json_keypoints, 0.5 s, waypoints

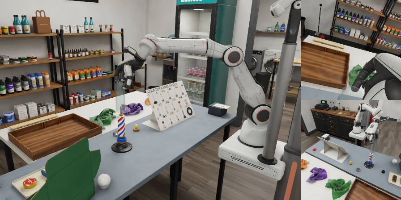R 656 467 370, 9 28 -96, 97 -24 2, 30, tips 23 31 160, 23 101 160, 9 64 89, -14 61 80, -31 59 72. Base. Camera -285 1297 714, 62 -72 -32, -75 -66 1
{"arm": {"points": [645.7, 433.9, 484.2, 631.9, 473.5, 369.1, 680.3, 461.4, 369.9], "thumb": [23.1, 31.1, 159.8], "index": [22.7, 101.1, 160.4], "middle": [9.2, 63.5, 89.2], "ring": [-14.0, 61.2, 79.6], "little": [-31.0, 59.4, 72.2]}, "base": [0.0, 0.0, 0.000]}

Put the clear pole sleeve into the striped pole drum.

{"arm": {"points": [644.1, 433.3, 450.7, 638.2, 471.3, 335.7, 671.4, 462.9, 336.4], "thumb": [23.8, 38.1, 158.1], "index": [23.4, 94.9, 159.0], "middle": [9.2, 62.9, 89.5], "ring": [-14.2, 60.8, 79.3], "little": [-30.4, 59.4, 72.1]}, "base": [-0.1, 0.0, 0.000]}
